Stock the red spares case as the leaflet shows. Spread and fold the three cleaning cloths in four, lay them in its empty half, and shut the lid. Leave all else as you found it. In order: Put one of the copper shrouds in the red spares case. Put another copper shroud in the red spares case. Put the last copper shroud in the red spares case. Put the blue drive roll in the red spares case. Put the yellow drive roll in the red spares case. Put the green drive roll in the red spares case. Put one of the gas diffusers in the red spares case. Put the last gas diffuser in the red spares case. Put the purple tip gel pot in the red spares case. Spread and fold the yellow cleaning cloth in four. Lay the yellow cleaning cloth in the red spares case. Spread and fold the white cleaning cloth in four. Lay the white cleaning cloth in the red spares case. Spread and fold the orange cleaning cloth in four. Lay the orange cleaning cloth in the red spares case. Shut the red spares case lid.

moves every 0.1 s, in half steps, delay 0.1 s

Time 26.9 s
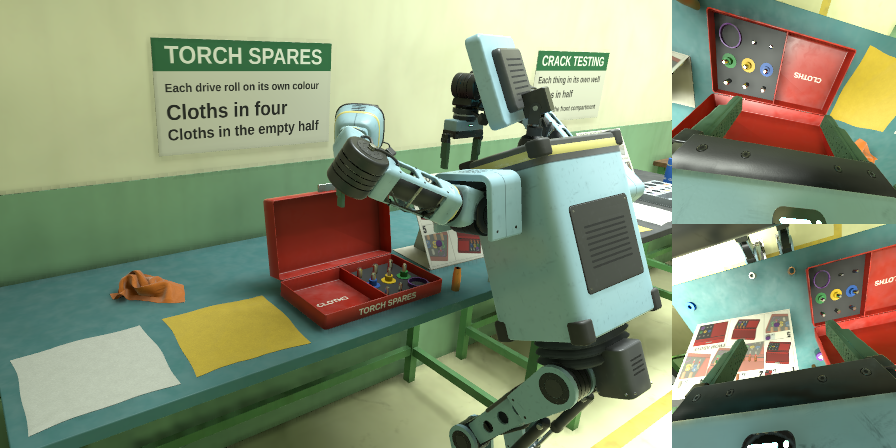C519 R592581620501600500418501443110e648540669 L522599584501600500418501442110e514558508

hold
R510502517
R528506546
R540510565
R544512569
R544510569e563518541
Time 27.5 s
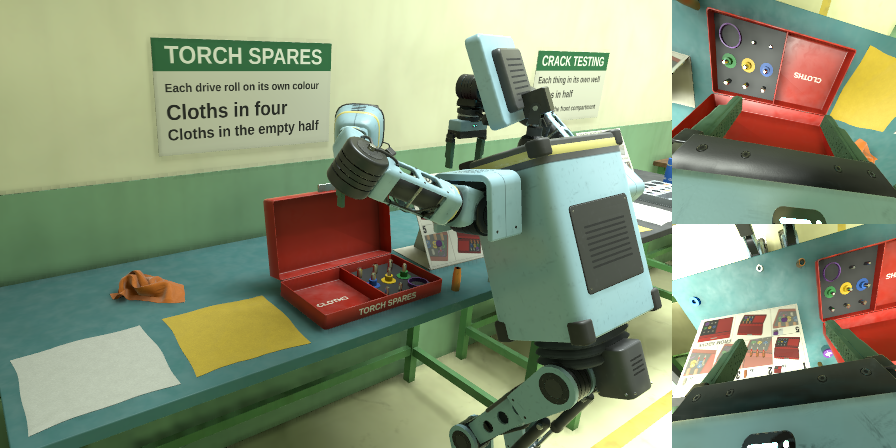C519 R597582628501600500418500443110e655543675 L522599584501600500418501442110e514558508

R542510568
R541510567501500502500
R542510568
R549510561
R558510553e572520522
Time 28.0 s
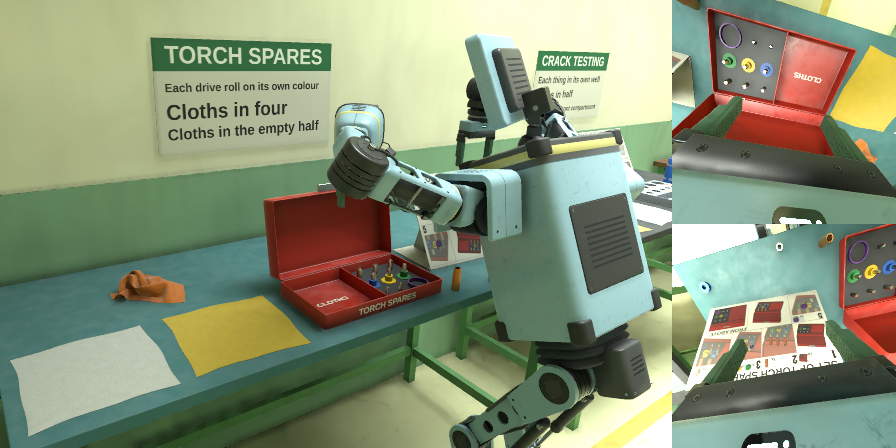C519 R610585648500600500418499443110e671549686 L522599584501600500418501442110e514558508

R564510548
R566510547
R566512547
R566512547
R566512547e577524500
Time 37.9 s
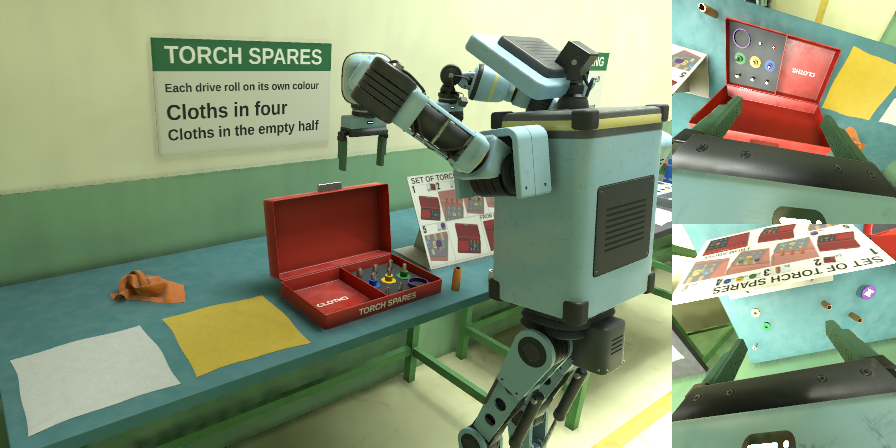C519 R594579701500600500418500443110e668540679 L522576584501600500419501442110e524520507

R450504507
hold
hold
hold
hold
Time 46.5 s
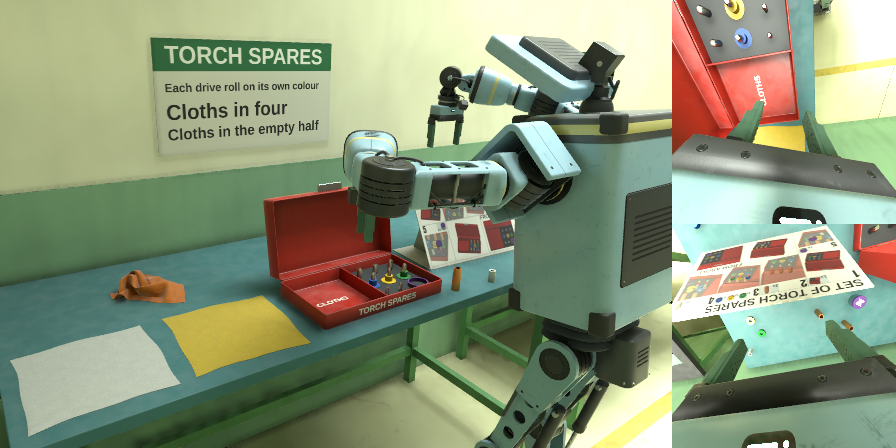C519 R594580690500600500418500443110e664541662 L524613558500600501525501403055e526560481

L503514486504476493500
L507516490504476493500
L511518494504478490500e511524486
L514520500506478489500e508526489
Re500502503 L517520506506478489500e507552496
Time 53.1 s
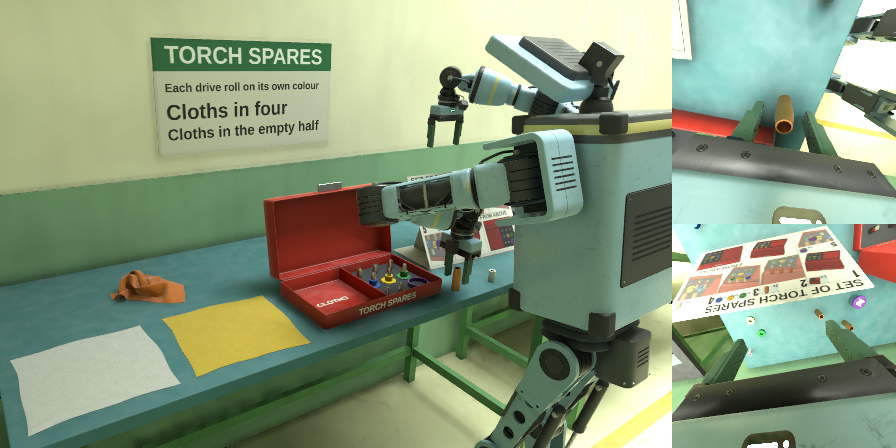C519 R594580690500600500418500443110e664541662 L594658596500600500558500418055e530592555

L500506500
hold
hold
L500498500500500500492
hold
L500500500500500500492
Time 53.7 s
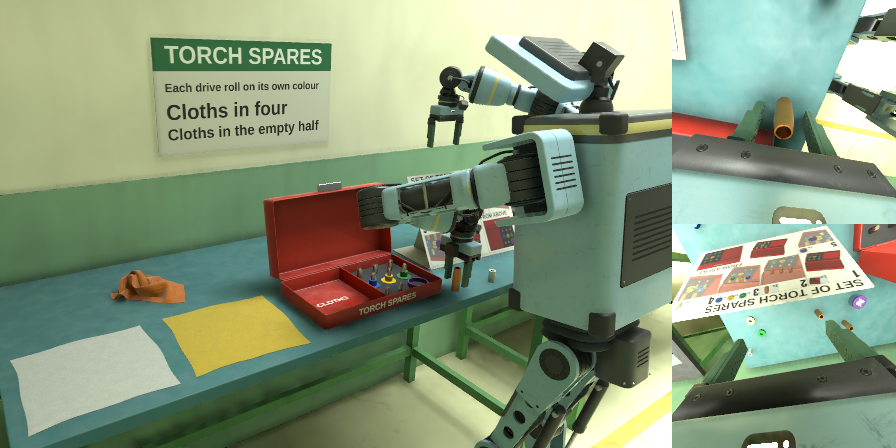C519 R594580690500600500418500443110e664541662 L594659596500600500558500418047e530593555

hold
L500500500500500500492
hold
L500500500500500500492
hold
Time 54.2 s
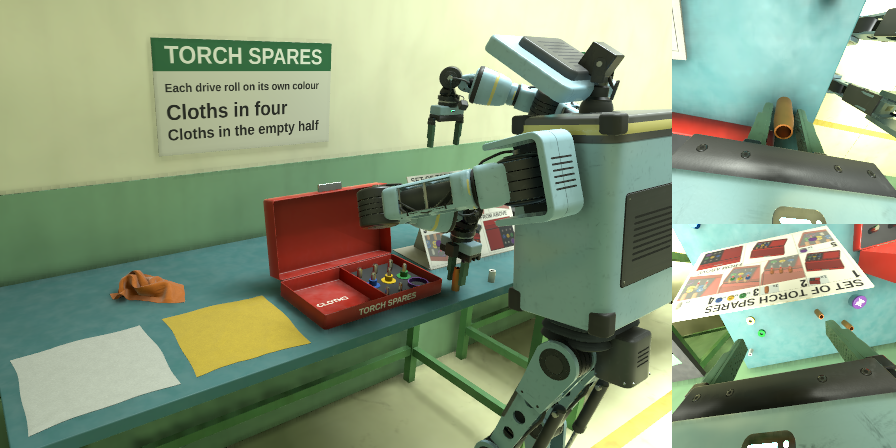C519 R594580690500600500418500443110e664541662 L594659596500600500558500418031e530593555

L500500500500500500492
hold
hold
hold
L499472501501504501500
L497444500501506501500
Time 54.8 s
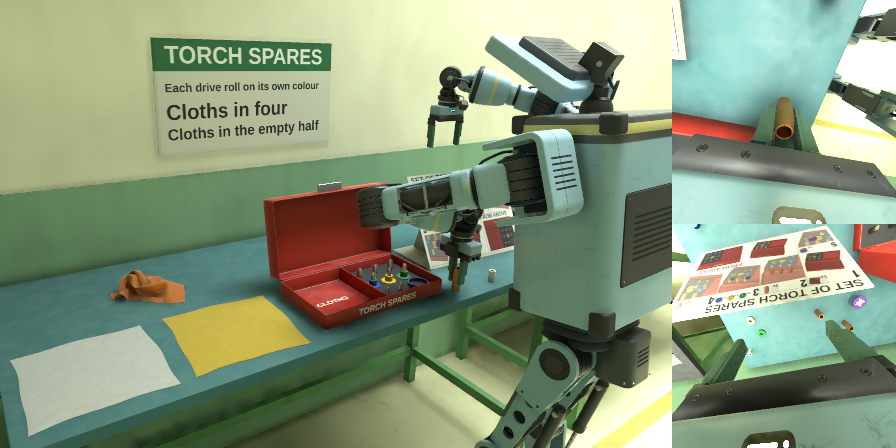C519 R594580690500600500418500443110e664541662 L594659596500600500558500418023e530593555

L496432501500508500500
L497434500499508501500
L497434500499508501500
L496438501500510500500
L479460504500518500500
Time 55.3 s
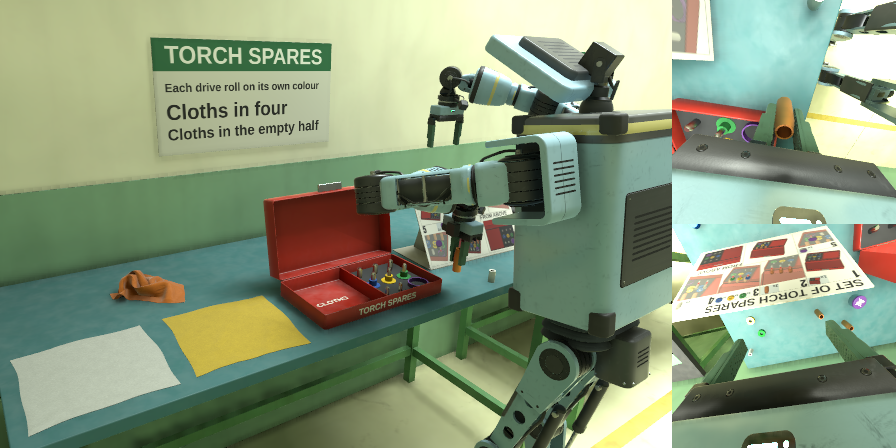C519 R594580690500600500418500443110e664541662 L593643596499600500552501414023e528584556

L459484504500526500500
L450494504497532500500
L450494504499532501500
L453494504500532500500
L453496504500532500500
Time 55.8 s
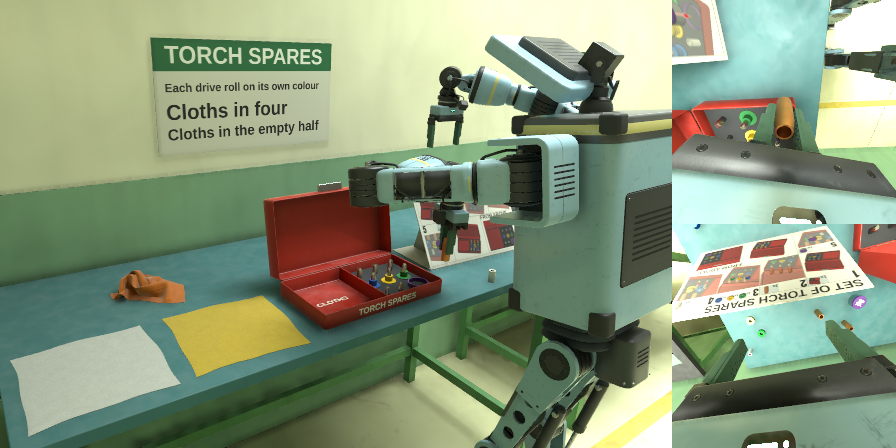C519 R594580689500600500418500443110e664541662 L584637597499600500532500405023e523578550

L452494506499532501500e487480470
L450494504499532501500e489480472
L452494506500532500500e490484470
L453496504500532500500
L450494504499534501500
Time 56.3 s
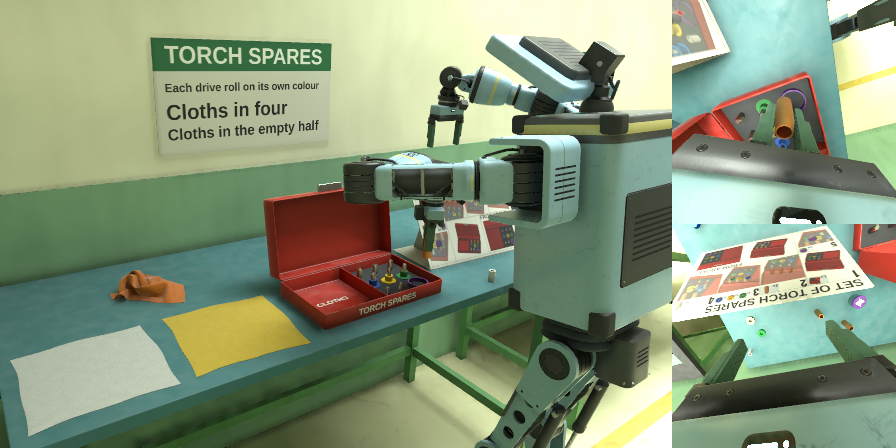C519 R594580690500600500418500443110e664541662 L570636599500600500500500400023e520574541

L452496503499534501500
L453496504499532501500
L452494506500532500500
L452494506500532500500
L453494504500532500500
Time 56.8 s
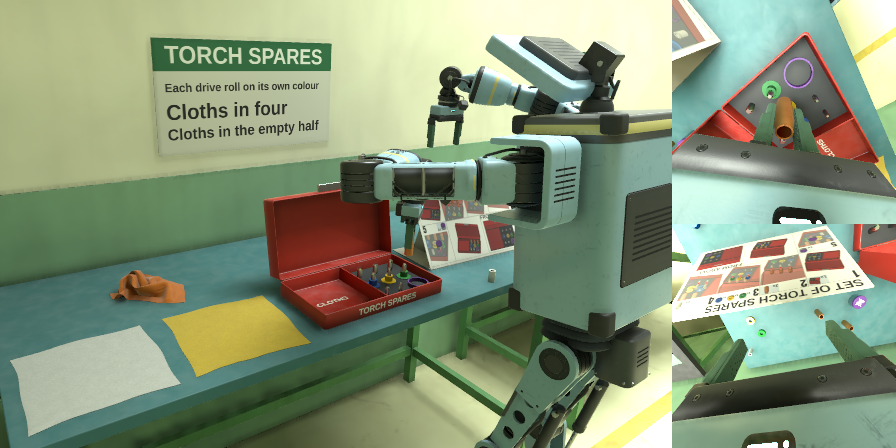C519 R594580690500600500418500443110e664541662 L559634600499600500472500404023e518571535

L453494504499532501500
L452494506499532501500
L450494504499532501500
L455494503500530500500
L473496501500520500500
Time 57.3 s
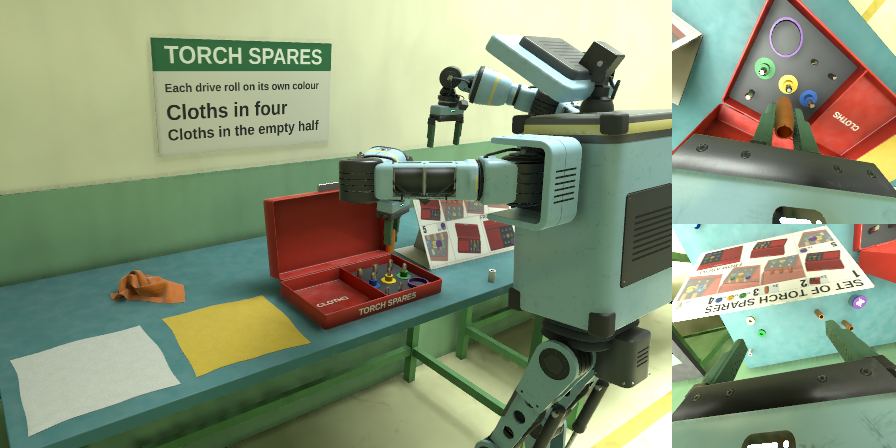C519 R594580690500600500418500443110e664541662 L544633602499600500443500418023e517570530

hold
hold
hold
L472500503499514499500
L442502504499528499500
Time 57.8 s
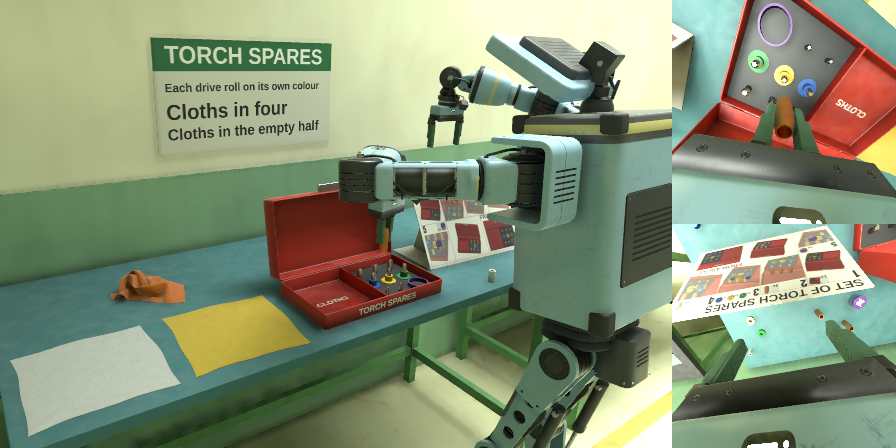C519 R594580690500600500418500443110e664541662 L541632602499600500436500423023e517569529

L431502504499534499500
L438502503500532500500
L463500503500520500500
L487500501500508500500
hold
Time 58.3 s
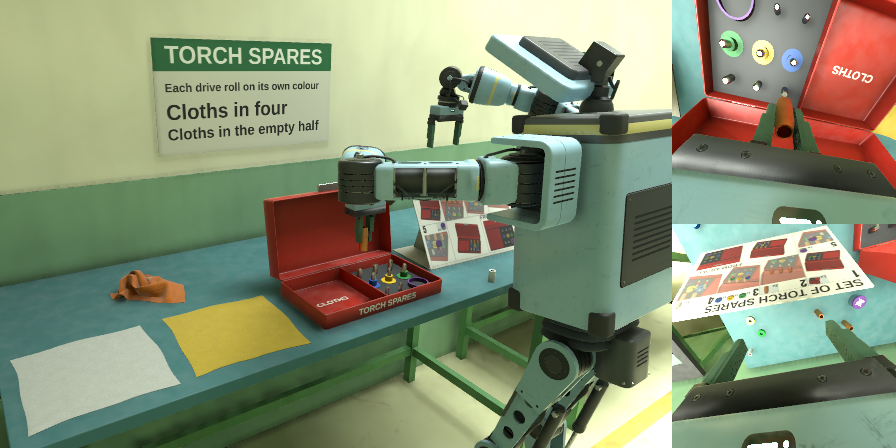C519 R594580690500600500418500443110e664541662 L526633603500600500419500442023e517569528

hold
L500520500
L500540500
L500550500
L499546501e501512507
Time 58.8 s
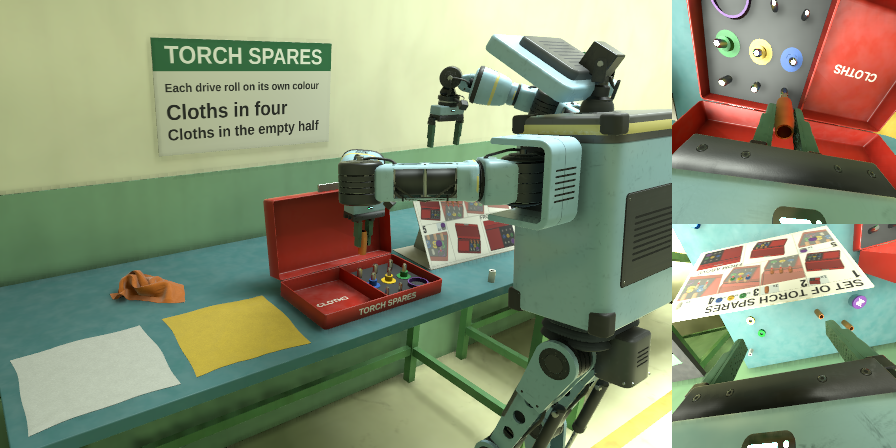C519 R594580690500600500418500443110e664541662 L526637603500600500418500443023e517571528

L499528501
L499508501
hold
hold
hold
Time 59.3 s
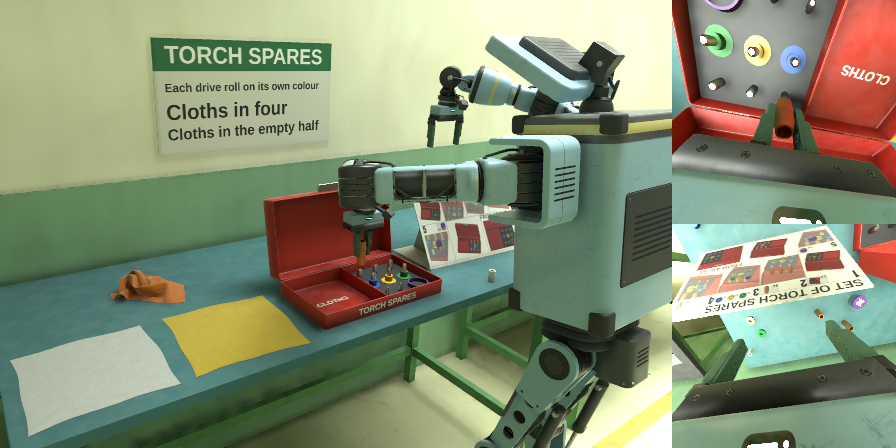C519 R594580690500600500418500443110e664541662 L526644604500600500418500443023e517573529

L500502500
L500506500
L500508500
L500508500
L500508500
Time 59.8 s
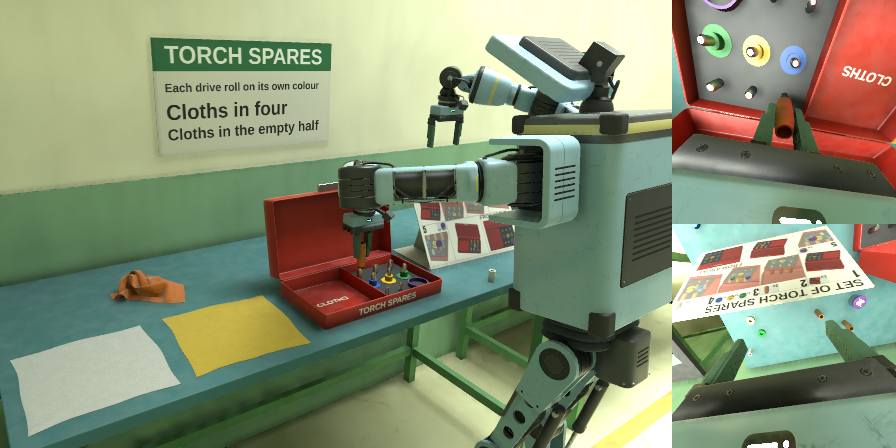C519 R594580690500600500418500443110e664541662 L526645604500600500418500442023e517573529

L500510500
L500510500
L501508499
L501508499
L500508500
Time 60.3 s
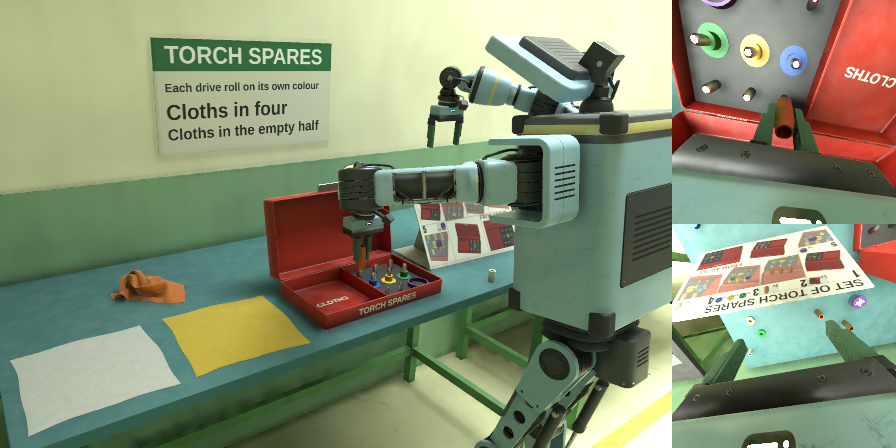C519 R594580690500600500418500443110e664541662 L526647604500600500418500442023e518574529

L501510499
L503510500
L503508500
L503508500500500500500
L503508500
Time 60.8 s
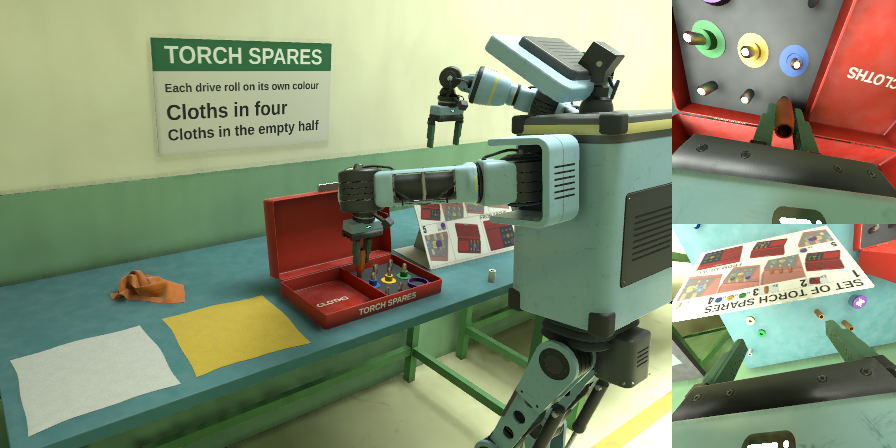C519 R594580690500600500418500443110e664541662 L526650604500600500418500442023e518575530

L501508499
L500510500
L500510500
L501508501
L501508501
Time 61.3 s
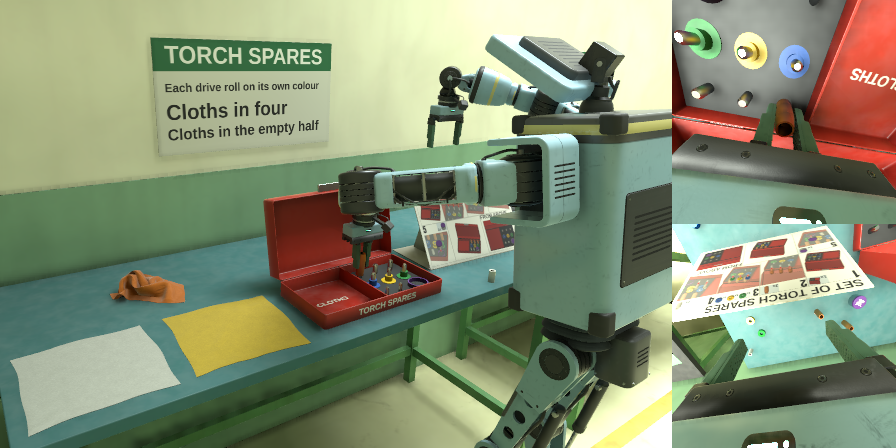C519 R594580690500600500418500443110e664541662 L526652604500600500418500442023e518577530

L500498500
hold
hold
L501498501
hold
hold
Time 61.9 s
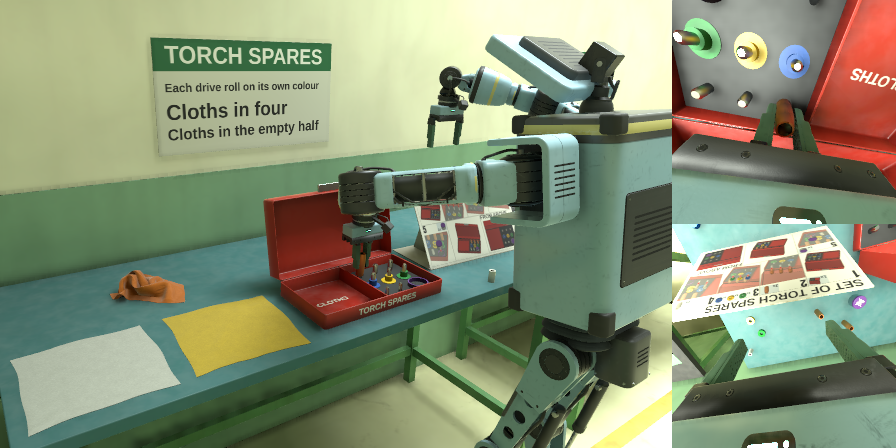C519 R594580689500600500418500443110e664541662 L526653604500600500418500442022e518577530

hold
hold
L501498501500500500500
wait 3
L501500501
hold
L499502501
hold
L499504501
L499504501
L499506501
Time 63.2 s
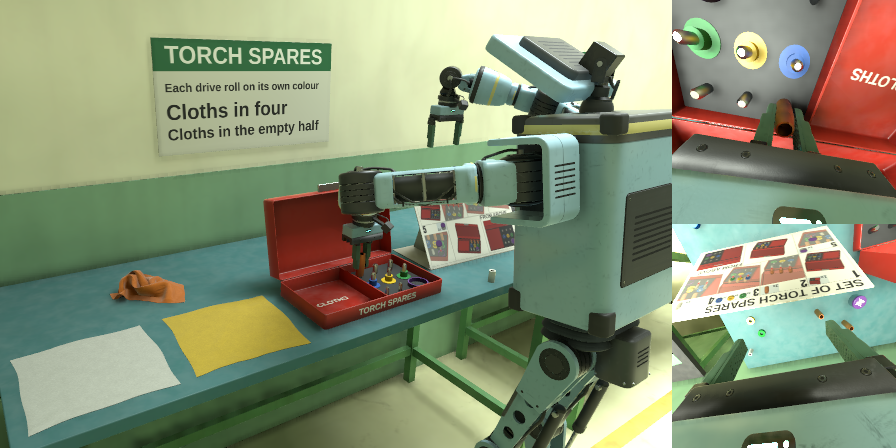C519 R594580690500600500418500443110e664541662 L526653604500600500418500442022e518577530

hold
L500504500
L500504500
L500504500
L500504500
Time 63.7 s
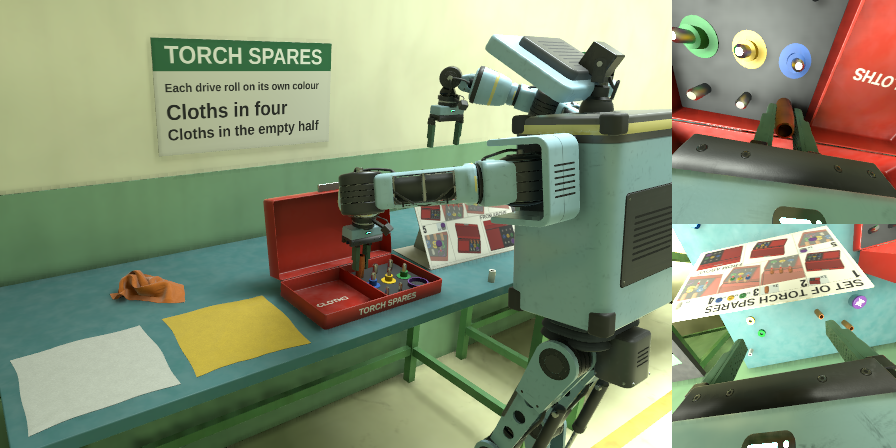C519 R594580690500600500418500443110e664541662 L526654604500600500418500442022e518577531

L500504500
L500506500
L500508500
L501510499
hold
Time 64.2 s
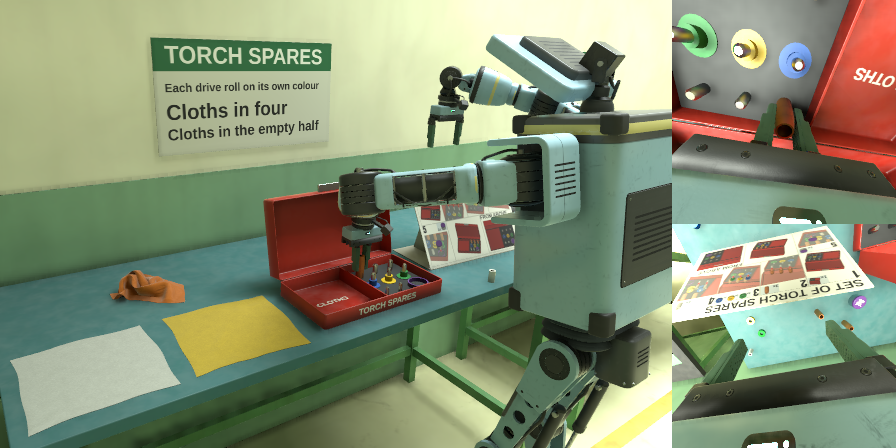C519 R594580689500600500418500443110e664541662 L525655604500600500418500442022e518578531

L500500500
hold
hold
hold
hold
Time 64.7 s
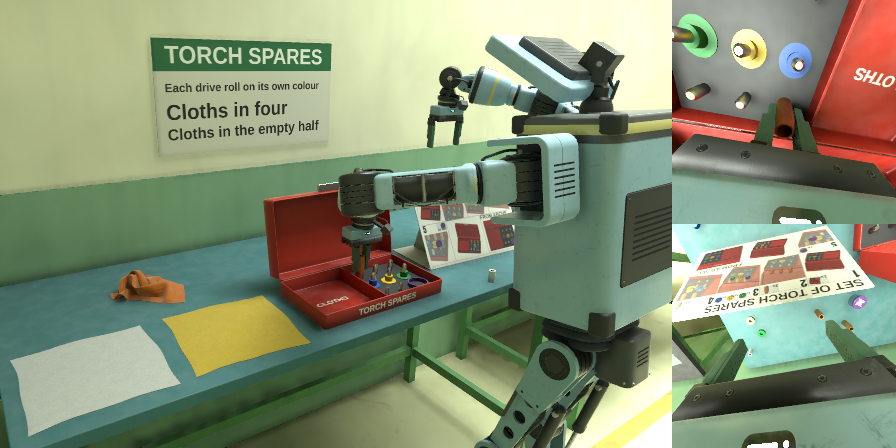C519 R594580690500600500418500443110e664541662 L525655604500600500418500442022e518578531

hold
L501502499
L501506499
L501512499
L501514499
L501516499
L501518499
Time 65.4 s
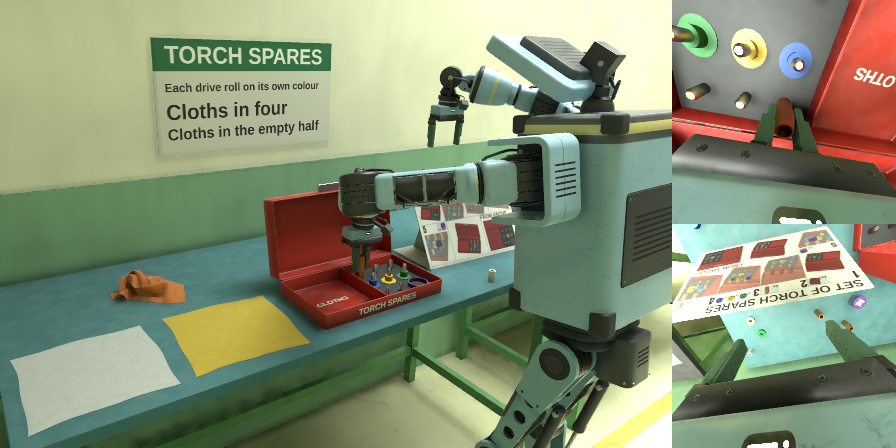C519 R594580689500600500418500443110e664541662 L525655604500600500418500442022e518578531

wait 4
L501516499
hold
hold
L499500501500500500500
hold
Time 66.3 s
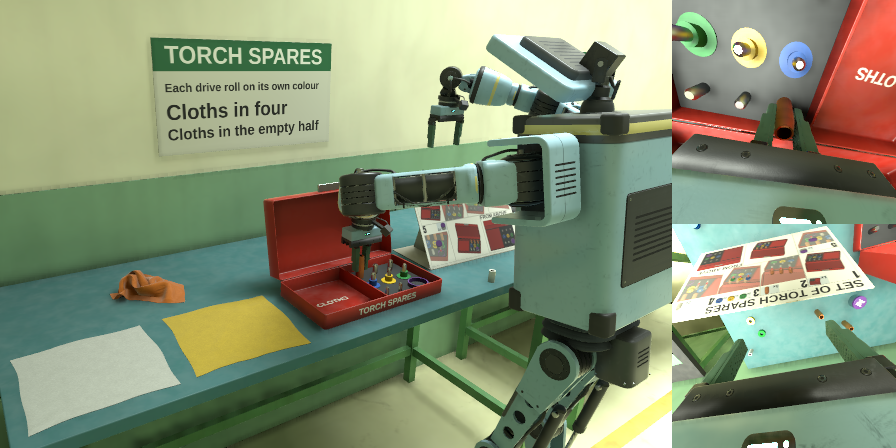C519 R594580689500600500418500443110e664541662 L525655604500600500418500442022e518578531

hold
hold
hold
L500502500500500500514
hold
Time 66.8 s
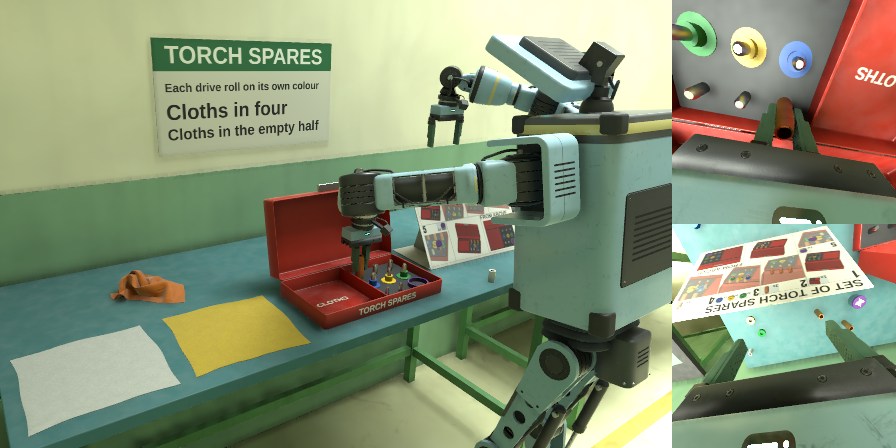C519 R594580689500600500418500443110e664541662 L525655604500600500418500442022e518578531

L500502500
hold
L500500500
hold
L501488499
L503464497
L503440497
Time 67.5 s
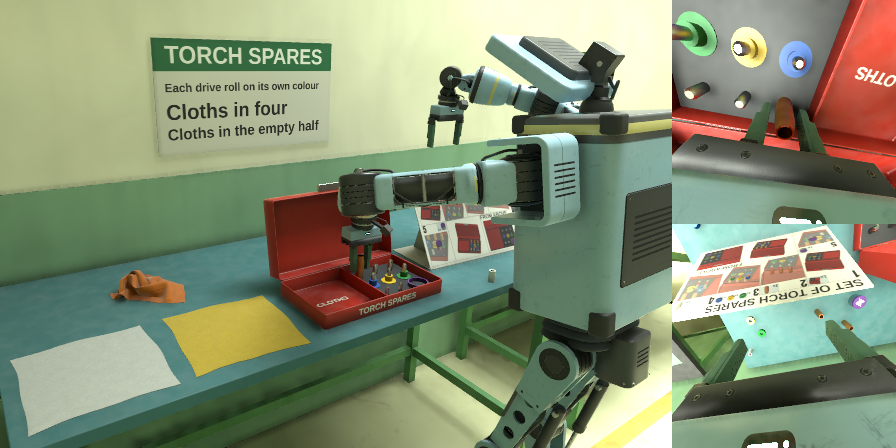C519 R594580690500600500418500443110e664541662 L525654604500600500418500442036e518578531

L501428499
L500438500
L500468500
hold
hold
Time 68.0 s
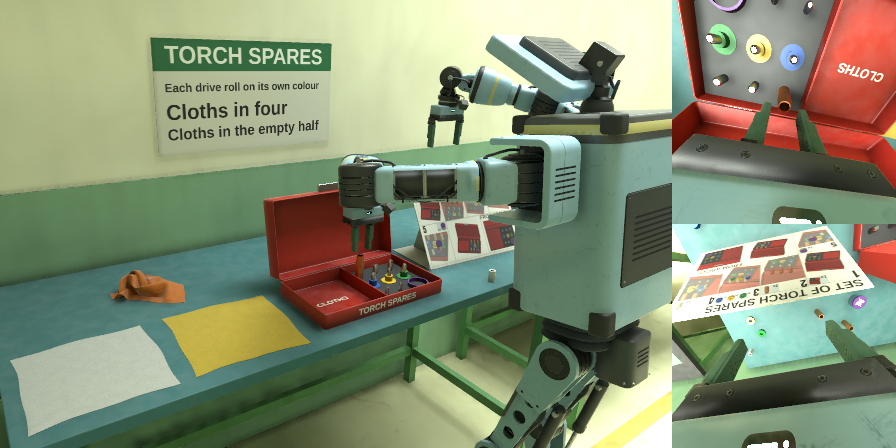C519 R594580690500600500418500443110e664541662 L526640604500600500418500442036e517572528

L500500500
L517494500500500500514
L551486500
L579478500
L588474500
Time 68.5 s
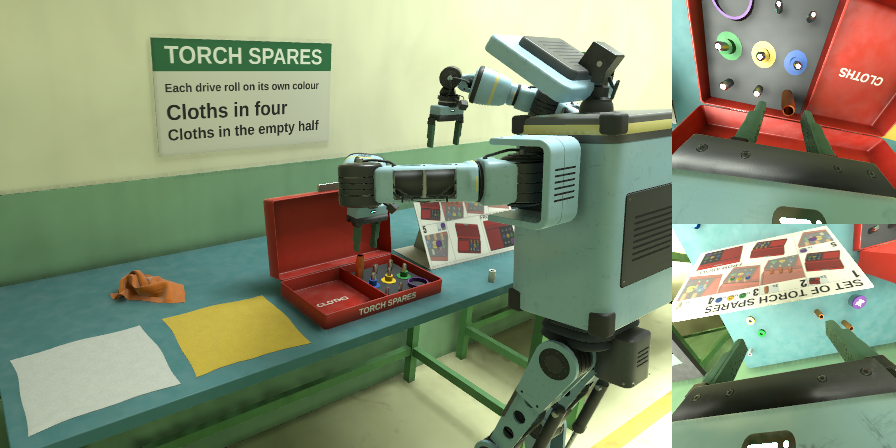C519 R594580689500600500418500443110e664541662 L530638604500600500418500442050e517572529

L588480500
L589492504e506496537
L589500510e510498547
L591502511
L592502510
